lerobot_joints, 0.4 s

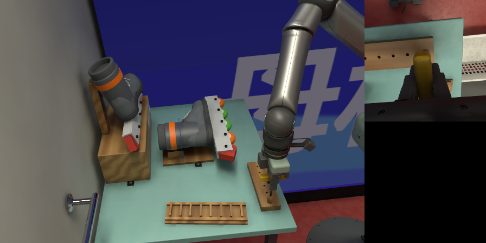R joints 26 49 56 114 -55 49 -116, 485 138 105, 0 0 -100, 2 100 0, 17. Torso joints 582. Base. Camera 750 792 833, -2 -81 -58, -99 8 -7
{"j1.pos": 25.6, "j2.pos": 49.0, "j3.pos": 56.1, "j4.pos": 114.0, "j5.pos": -55.5, "j6.pos": 49.4, "j7.pos": -116.3, "grip.pos": 15, "t1.pos": 582.3, "forward.pos": 0.0, "left.pos": 0.0, "turn_left.pos": 0.0}

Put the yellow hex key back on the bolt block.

{"j1.pos": 24.8, "j2.pos": 49.8, "j3.pos": 54.8, "j4.pos": 114.1, "j5.pos": -56.6, "j6.pos": 48.4, "j7.pos": -115.6, "grip.pos": 0, "t1.pos": 582.3, "forward.pos": 0.1, "left.pos": 0.0, "turn_left.pos": 0.0}
